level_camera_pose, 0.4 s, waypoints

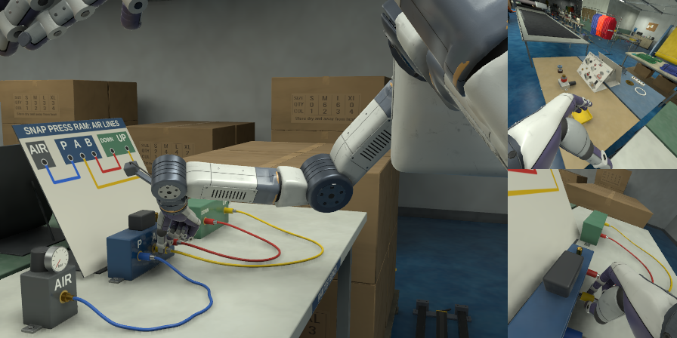R -199 337 1119, -32 94 14, 40 0 92, 3, tips 12 32 123, 16 55 126, 6 45 64, -10 41 57, -22 41 52. L -134 -58 384, -55 68 49, 59 -9 80, 96, tips 15 12 123, 21 -106 124, 4 -106 125, -13 -107 122, -28 -104 102. Base. Camera 387, 0 14 99, 100 0 0
R450584530468594514540500592003t500500500i500500500m500500500r500500500l500500500 L467485346445568549559491580096t500500500i500500500m500500500r500500500l500500500 B500500500

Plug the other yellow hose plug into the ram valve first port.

R446584529467594513539501592000t509536483i509462476r499501498l500501499 L466486346445568549559491580096
